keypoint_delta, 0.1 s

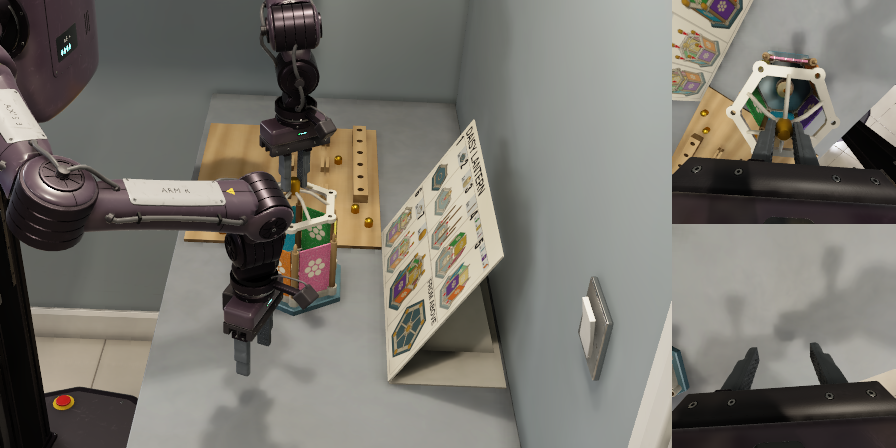R -81 1028 1147, -1 100 0, -37 0 -93, 64. L -33 914 1459, 0 100 0, -86 0 -51, 21. Base. Camera 1123, 2 57 82, 100 -4 0

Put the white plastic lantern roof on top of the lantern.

R500500500 L500502499519501512484500491
